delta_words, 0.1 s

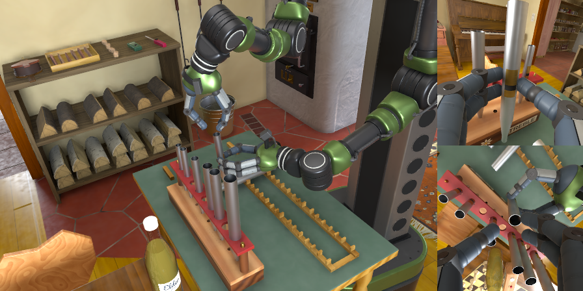R -57 469 792, 10 100 -2, 98 -10 -18, 25, tips 0 -21 145, 12 21 146, -12 21 147. L -35 581 790, -100 6 6, 6 -2 100, 13, tips 0 15 145, 12 -15 146, -12 -15 146. Base. Camera 767, -5 56 83, 100 8 0

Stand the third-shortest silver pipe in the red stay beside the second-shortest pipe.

R right 7 up 4 near 3 cw 2 open 1t500501500i500499500m500500500 L left 4 up 5 near 3 tipnear 1 ccw 1 tipleft 3 close 13t500485494i500513495m500513495 B500500500
